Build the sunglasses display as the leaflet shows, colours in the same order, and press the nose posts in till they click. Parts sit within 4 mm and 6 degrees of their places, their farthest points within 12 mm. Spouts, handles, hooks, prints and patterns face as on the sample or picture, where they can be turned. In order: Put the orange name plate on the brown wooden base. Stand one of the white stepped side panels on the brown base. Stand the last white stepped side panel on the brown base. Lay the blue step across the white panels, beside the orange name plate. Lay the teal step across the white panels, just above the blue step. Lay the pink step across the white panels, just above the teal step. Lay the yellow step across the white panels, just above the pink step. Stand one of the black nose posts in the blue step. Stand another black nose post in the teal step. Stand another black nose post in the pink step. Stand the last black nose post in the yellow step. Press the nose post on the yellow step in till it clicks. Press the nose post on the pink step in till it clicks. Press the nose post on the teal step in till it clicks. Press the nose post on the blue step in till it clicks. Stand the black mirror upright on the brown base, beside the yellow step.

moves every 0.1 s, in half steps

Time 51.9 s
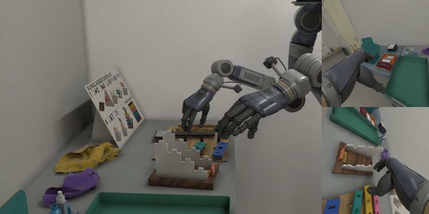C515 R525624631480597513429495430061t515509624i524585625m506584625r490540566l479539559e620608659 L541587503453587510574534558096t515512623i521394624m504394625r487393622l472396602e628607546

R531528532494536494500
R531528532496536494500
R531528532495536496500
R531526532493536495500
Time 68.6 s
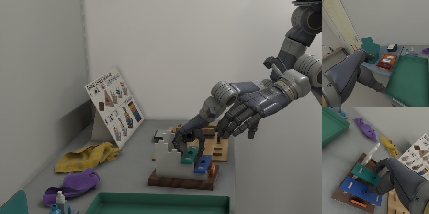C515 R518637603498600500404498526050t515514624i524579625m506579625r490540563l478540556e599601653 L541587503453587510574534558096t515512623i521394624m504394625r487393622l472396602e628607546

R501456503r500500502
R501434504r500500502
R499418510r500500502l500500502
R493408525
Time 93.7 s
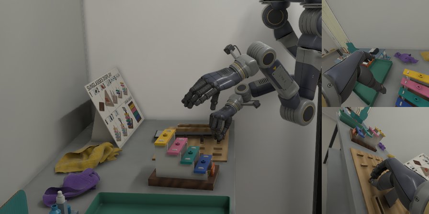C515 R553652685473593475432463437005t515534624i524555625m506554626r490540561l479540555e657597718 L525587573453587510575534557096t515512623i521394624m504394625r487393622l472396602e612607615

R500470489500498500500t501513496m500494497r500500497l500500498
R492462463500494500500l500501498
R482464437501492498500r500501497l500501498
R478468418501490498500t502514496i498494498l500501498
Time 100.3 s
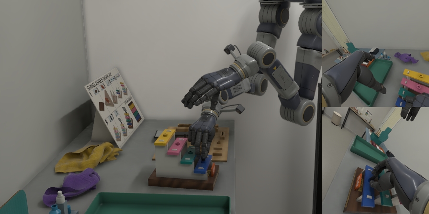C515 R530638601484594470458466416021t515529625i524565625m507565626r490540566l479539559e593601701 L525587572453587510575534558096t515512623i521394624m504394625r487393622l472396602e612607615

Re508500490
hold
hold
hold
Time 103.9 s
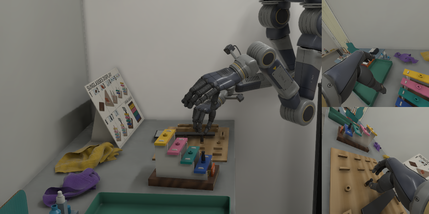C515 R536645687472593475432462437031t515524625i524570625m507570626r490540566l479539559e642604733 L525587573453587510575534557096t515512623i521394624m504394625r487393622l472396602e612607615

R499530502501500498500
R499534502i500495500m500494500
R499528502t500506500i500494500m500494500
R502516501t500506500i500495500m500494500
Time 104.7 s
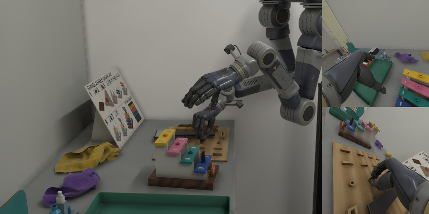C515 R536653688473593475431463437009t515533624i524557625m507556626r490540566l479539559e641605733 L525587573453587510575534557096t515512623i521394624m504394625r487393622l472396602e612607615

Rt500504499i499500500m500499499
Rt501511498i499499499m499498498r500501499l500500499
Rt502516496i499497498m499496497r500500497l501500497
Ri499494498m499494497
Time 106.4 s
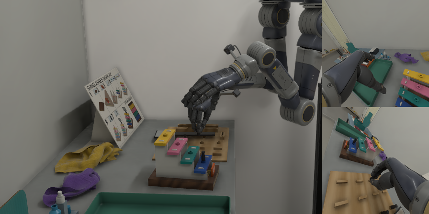C515 R530635659478594473439465429005t515535624i524556625m507555625r490542556l478541551e624608727 L525587573453587510575534558096t515512623i521394624m504394625r487393622l472396602e612607615

R484452406500488500500
R484454406501486498500
R482456405501486498500
R482460405500488500500e432486440
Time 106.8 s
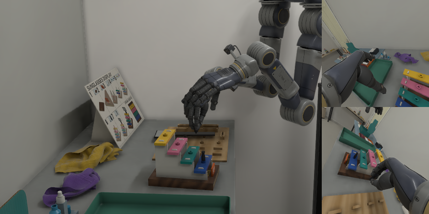C515 R526625638481594472446467423005t515535624i524556625m507555625r490542556l478541551e608608717 L525587573453587510575534558096t515512623i521394624m504394625r487393622l472396602e612607615

R483464403502488501500
R484472401502486501500
R481482402500486500500
R482508411500488500500
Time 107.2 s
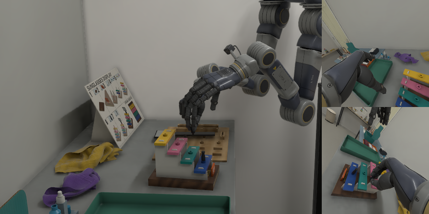C515 R522619616485595472454468417005t515535624i524556625m507555625r490542556l478541551e594602703 L525587572453587510575534558096t515512623i521394624m504394625r487393622l472396602e612607615

R488532426500490500500
R494542456
R499538485
R502522501
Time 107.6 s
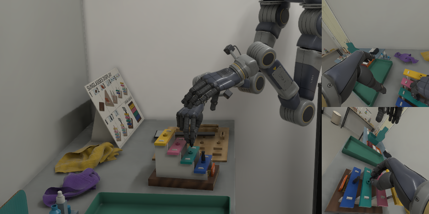C515 R520627604486595472458469415005t515535624i524556625m507555625r490542556l478541551e589598697 L525587572453587510575534558096t515512623i521394624m504394625r487393622l472396602e612607615

hold
R501500503
hold
hold
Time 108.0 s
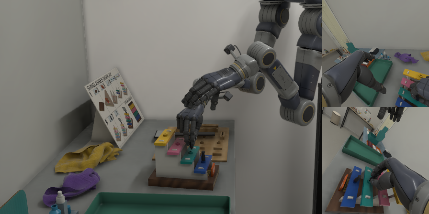C515 R520628604486595472458468415005t515535624i524556625m507555625r490542556l478541551e589598698 L525587573453587510575534558096t515512623i521394624m504394625r487393622l472396602e612607615

Ri499493497m499495497r499501499l500501500
hold
hold
hold
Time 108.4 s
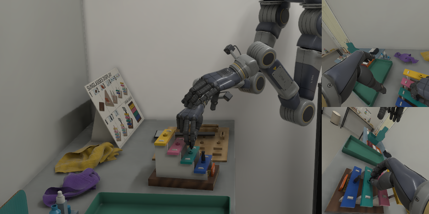C515 R520628604486595471458468415005t515535624i524556625m506554625r490543556l478542551e589598698 L525587572453587510575534558096t515512623i521394624m504394625r487393622l472396602e612607615

hold
R501498504
hold
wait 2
R501500503503498499500
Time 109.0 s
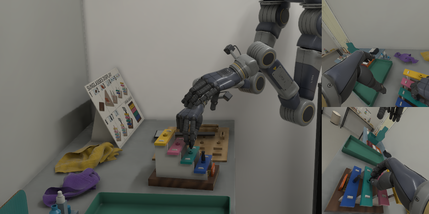C515 R520628605486595472458468415005t515535624i524556625m506554625r490543556l478542551e589598698 L525587572453587510575534558096t515512623i521394624m504394625r487393622l472396602e612607615

R501502503504496495500m500496499
R499502502502498494500
R499502502501498496500
R499502502
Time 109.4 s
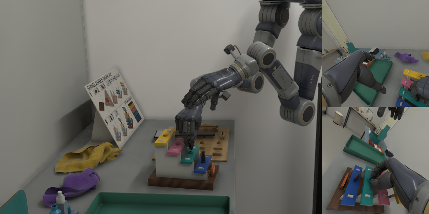C515 R519629605490596473459471414005t515536624i524556625m506555625r490543556l478542551e587597697 L525587572453587510575534558096t515512623i521394624m504394625r487393622l472396602e612607615

R500502500
R498504499500500500500
R498504499
R500506500
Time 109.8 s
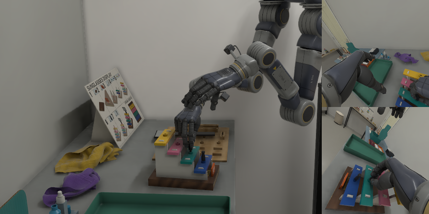C515 R519630604490596474459472413005t515536624i524556625m506555626r490543556l478542551e587597696 L525587572453587510575534558096t515512623i521394624m504394625r487393622l472396602e612607615

R503506503
R503506503
hold
hold
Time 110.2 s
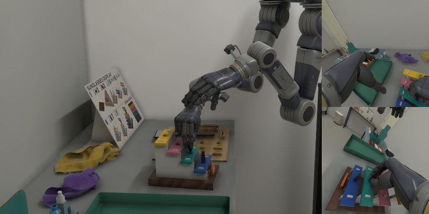C515 R519630604490596473459471414005t515536624i524556625m506555626r490543556l478542551e587597696 L525587573453587510575534558096t515512623i521394624m504394625r487393622l472396602e612607615

R503502503
R503498503
R502498501
hold
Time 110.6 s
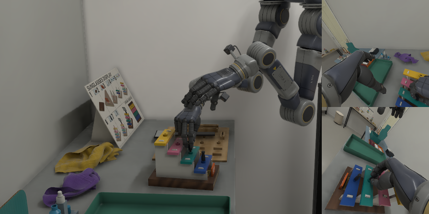C515 R519630604490596474459472413005t515536624i524556625m506555626r490543556l478542551e587597696 L525587572453587510575534558096t515512623i521394624m504394625r487393622l472396602e612607615

Rt502513496i497492497m500494497
R502502501
R502506501
R504508501
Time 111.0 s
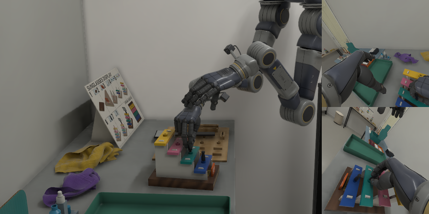C515 R518630604490596473459472413005t515536624i523557625m506555625r490543556l478542551e586596696 L525587573453587510575534558096t515512623i521394624m504394625r487393622l472396602e612607615

R503508503
hold
hold
R501502503
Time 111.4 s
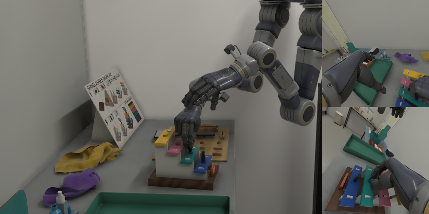C515 R518630604490596473459471414005t515536624i523557625m506555625r490543556l478542551e586596696 L525587573453587510575534558096t515512623i521394624m504394625r487393622l472396602e612607615

R501498503
R502496501
hold
R502498501
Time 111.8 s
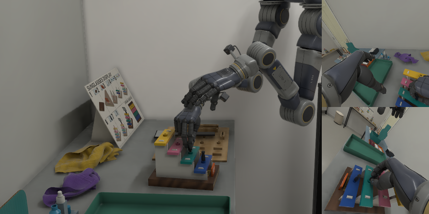C515 R518630604490596474459472413005t515536624i523557625m506555625r490543556l478542551e586596696 L525587572453587510575534558096t515512623i521394624m504394625r487393622l472396602e612607615

R502502501500500500500i499492497m500496498
R501504503
R501506503
hold
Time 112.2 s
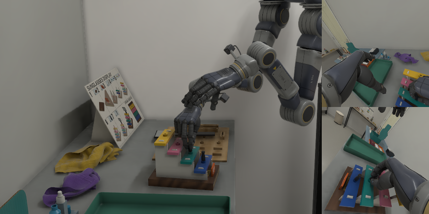C515 R518631604490596474459472413005t515536624i524556625m507555625r490543556l478542551e586596696 L525587572453587510575534558096t515512623i521394624m504394625r487393622l472396602e612607615

hold
hold
Rt501507498i499496499m500498499
R501498503t500499500i500499500m500499500
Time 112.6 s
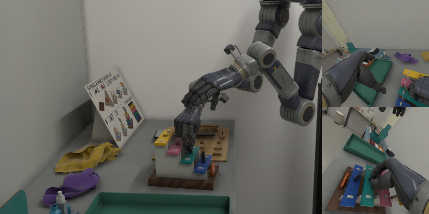C515 R518631604490596474459472413006t515535624i524557625m507555625r490543556l478542551e586596696 L525587572453587510575534558096t515512623i521394624m504394625r487393622l472396602e612607615

Rt500498500i500502500m500501500
Rt500497500i500503500m500503500
Rt500497500i500504500m500504500
R504498501t500495500i500507500m500509500r500499502l500499501
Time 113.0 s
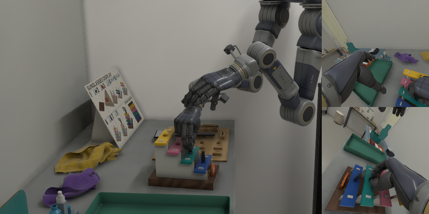C515 R518631604490596474459472413012t515532624i524560625m507558625r490543556l478542551e586596696 L525587572453587510575534558096t515512623i521394624m504394625r487393622l472396602e612607615

Rt500497500i500505500r501497503l500500503
Rt500498500i500503500r500498506l500499503
R501492503t500496500i500504500m500505500r500499504l501498506
R501478503t500494500i500506500m500506500r500500503
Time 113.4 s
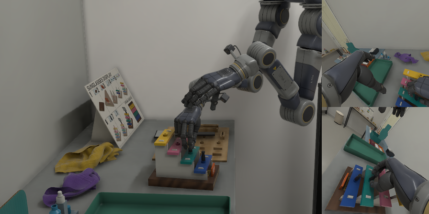C515 R518630604490596474459472413023t515528624i524566625m507566625r490541561l478540556e586596696 L525587572453587510575534558096t515512623i521394624m504394625r487393622l472396602e612607615

R501460504i500505500r500500502l500500503
R503448510r500500502l500500502
R502444526500504500500r500500502
R503456558497508501500r500500502
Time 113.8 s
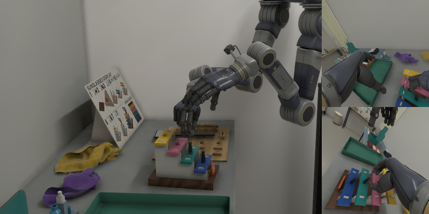C515 R518619608489596474457472414031t515524624i524570625m507570625r490540564l478539559e586596696 L525587572453587510575534558096t515512623i521394624m504394625r487393622l472396602e612607615

R503472588497510501500r500500502l501500501
R503492602497512501500r500500502
R502508604497514501500
R503520602497514501500
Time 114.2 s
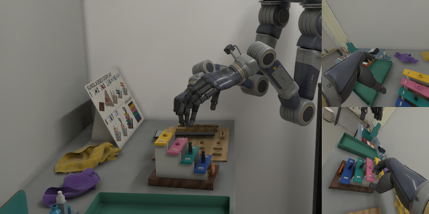C515 R519619629485595473449469420032t515524624i524570625m507570625r490540566l479539560e594603707 L525587573453587510575534557096t515512623i521394624m504394625r487393622l472396602e612607615

R503524601497512503500
R503528601499512504500
R503530601499512502500
R504530599497512501500
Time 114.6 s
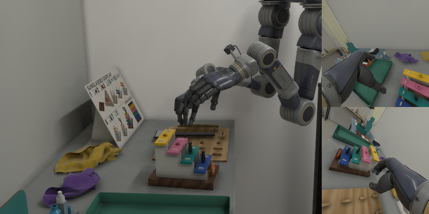C515 R519625651481594473443467425032t515524624i524570625m507570625r490540566l479539560e606608717 L525587573453587510575534558096t515512623i521394624m504394625r487393622l472396602e612607615

R502532598497512501500
R502532598499512502500
R504534599499514502500
R504536597499514504500
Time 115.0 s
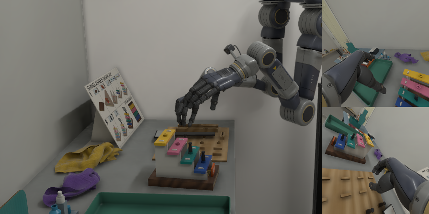C515 R519632672477593473436465432032t515524624i524570625m507570625r490540566l479539560e618609723 L525587573453587510575534557096t515512623i521394624m504394625r487393622l472396602e612607615

R501540594497512503500
R500546585497510501500
R502548568499508502500
R503544541
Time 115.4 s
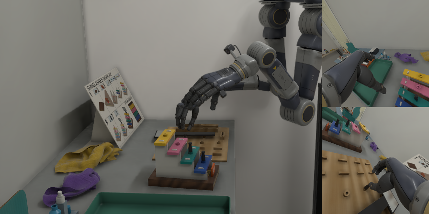C515 R519642689473593474432462437032t515524624i524570625m507570625r490540566l479539560e625609724 L525587573453587510575534557096t515512623i521394624m504394625r487393622l472396602e612607615

R504532520500504500500
R504516508
hold
hold
R500498500
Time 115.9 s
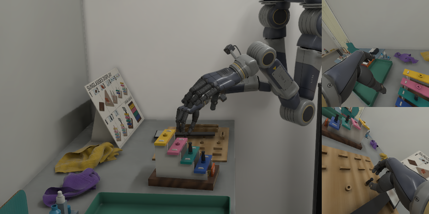C515 R519646690473593474431462438032t515524624i524570625m507570625r490540566l479539560e626609724 L525587573453587510575534557096t515512623i521394624m504394625r487393622l472396602e612607615

Rt500502500i500499500m500498500
R500510500t500505500i500495500m500495500
R498522499502498501500t500505500
R498528499t500505500i500495500m500495500
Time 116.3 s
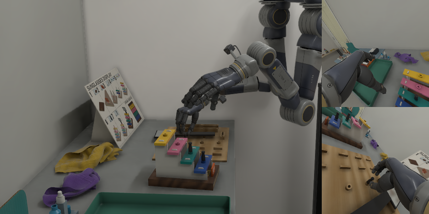C515 R519648690473593474432463437024t515527624i524566625m507566625r490540566l479539560e625609724 L525587573453587510575534557096t515512623i521394624m504394625r487393622l472396602e612607615

R500530500t500504500i500495500m500495500
R502522501t500504500i500495500m500495500
Rt500504500i500495500m500495500
Rt500504500i500495500m500495500
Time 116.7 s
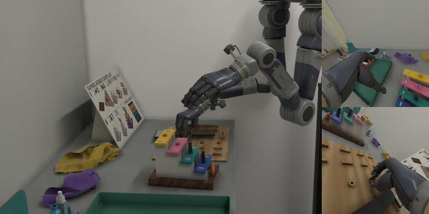C515 R518653690473593474432463437014t515532624i524560625m507561625r490540566l479539560e624609724 L525587573453587510575534557096t515512623i521394624m504394625r487393622l472396602e612607615

Rt500499500i500495500m500495500
Ri500495500m500495500
Ri500494500m500495500
Ri500494500m500495500
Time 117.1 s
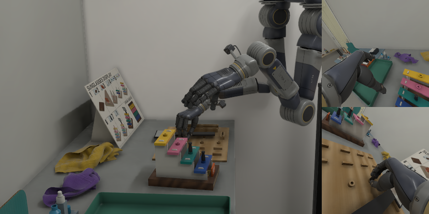C515 R518652690473593474432463437010t515530625i524555626m507555626r490540566l479539560e624609724 L525587573453587510575534557096t515512623i521394624m504394625r487393622l472396602e612607615

Rt500505499i499498499m499499499
Rt501511497i499498498m499498498r500500498l500500498
Rt501516495i498496497m499497497r500500497
Rm500495497l501500497
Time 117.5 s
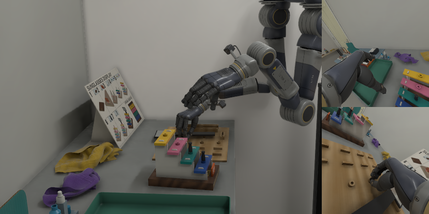C515 R518653690473593475432463437006t515533624i524555625m506554625r490540564l479540558e624609724 L525587573453587510575534558096t515512623i521394624m504394625r487393622l472396602e612607615

Ri498493497r500500497
Rt502511497r500500497l501501498
Rt501508498i499494498m500496499l500500498
Rt501509498r500500497l500500498
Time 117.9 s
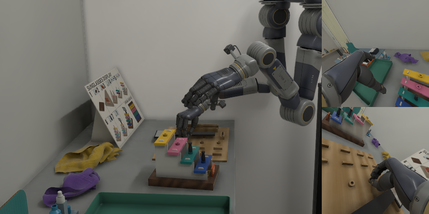C515 R518653690473593475432463437006t515533624i524554625m506554625r490540561l479540556e624609724 L525587573453587510575534557096t515512623i521394624m504394625r487393622l472396602e612607615

R501498498l500500498
Rr500501497l500501498
hold
Rr500501498l500501498
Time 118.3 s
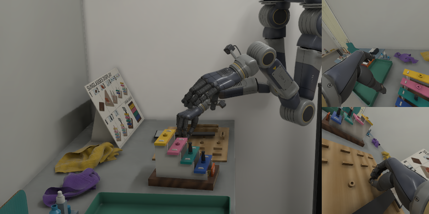C515 R518652690473593475432463437006t515533624i524554625m507553625r490541558l478541553e624609724 L525587573453587510575534557096t515512623i521394624m504394625r487393622l472396602e612607615

hold
R501494498
R501480496i498496498r499501499l500501499
R500464487
R496454463500496500500t502511497i499495498
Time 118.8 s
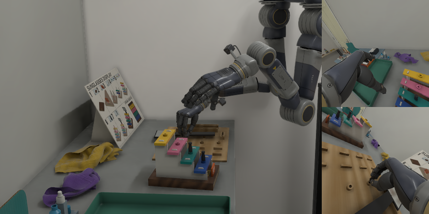C515 R518649689473593475432463437006t515533624i524554625m507553625r490542556l478542551e624609724 L525587573453587510575534557096t515512623i521394624m504394625r487393622l472396602e612607615

R493446440500492500500t502510497r500501499
R493442423500490500500t501510497
R493444417503488499500
R492442415503488499500r500501500
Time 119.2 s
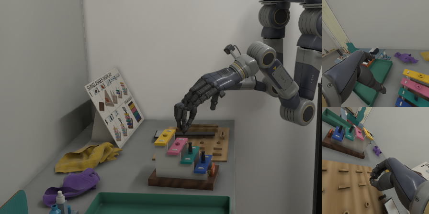C515 R516637673475593474437464432006t515533624i525554625m507553625r490543556l478542551e618609723 L525587573453587510575534558096t515512623i521394624m504394625r487393622l472396602e612607615

R492442415500490500500
R493442415500490500500
R493444415501488498500e445490464
R492444415503488499500
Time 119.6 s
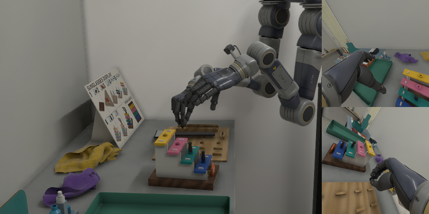C515 R514624654479594473442465426006t515533624i525554625m507553625r490543556l478542551e606608717 L525587573453587510575534558096t515512623i521394624m504394625r487393622l472396602e612607615

R492444413502488501500
R492446415500490500500
R492450413500488500500
R491454410502488501500
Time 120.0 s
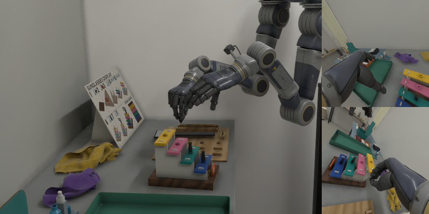C515 R512613635481594472449466421006t515533624i525554625m507553625r490543556l478542551e594603708 L525587573453587510575534558096t515512623i521394624m504394625r487393622l472396602e612607615

R490462406503488499500
R491480404501488498500t501511497m499496498
R491502410500488500500t501512496i498494498m499495497
R493534430500490500500t501514496i498493498
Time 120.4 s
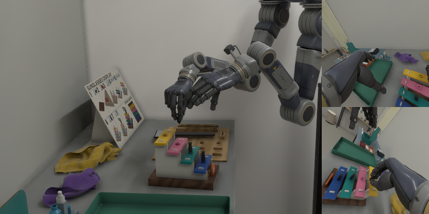C515 R510609614485595472456468416005t515534624i524554625m506553625r490543556l478542551e583595697 L525587572453587510575534558096t515512623i521394624m504394625r487393622l472396602e612607615

R497556454500494500500
R499554478499498502500t502514496i498492497m500494497
R501538496
R501520503t502511497i498493498m500495498
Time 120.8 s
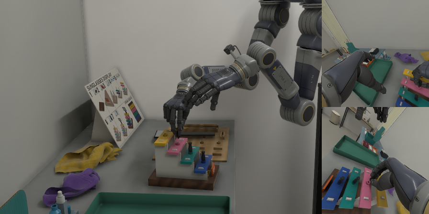C515 R509620607486595472459469414005t515534624i524554625m506553625r490543556l478542551e582593695 L525587572453587510575534558096t515512623i521394624m504394625r487393622l472396602e612607615

Rt501510497i498494498m500496498
hold
hold
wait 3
R503498503
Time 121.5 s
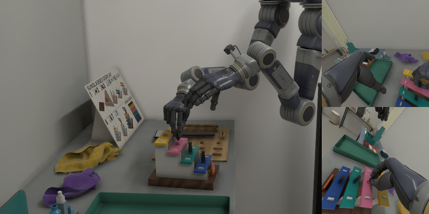C515 R509620607485595472458468415005t515533624i524554626m507553625r490543556l478542551e582593695 L525587572453587510575534558096t515512623i521394624m504394625r487393622l472396602e612607615

hold
R501500503501498498500
R501500503499496496500
R499502504500496494500
R499502504500496494500
